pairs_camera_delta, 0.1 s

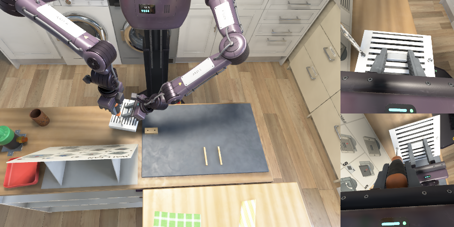R -222 -20 869, -4 49 87, 32 -82 48, 29. L -212 -9 1023, -79 19 58, 15 -86 49, 39. Base. Camera 1000, 4 -49 -87

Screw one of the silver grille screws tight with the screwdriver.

R: position x=-1 y=+1 z=-1 rotation rx=+1.2 ry=-12.4 rz=-22.2 grip=-29 | L: position x=+1 y=+2 z=+3 rotation rx=+0.0 ry=+0.3 rz=-0.3 grip=-10 | base forward=+0 left=+0 turn_left=+0.0
